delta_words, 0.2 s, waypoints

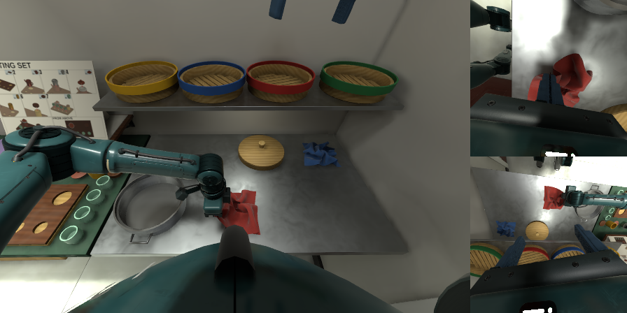R 105 30 310, -11 99 3, -94 -9 -33, 98. L -58 524 264, 1 100 0, 0 0 100, 2. Base. Head 0 46. Camera 611, 0 72 70, 100 0 0

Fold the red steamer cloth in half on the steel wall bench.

R right 15 down 31 away 2 ccw 7 tipleft 3 L right 1 up 28 away 5 tipaway 0 close 1 B500500500 E501500
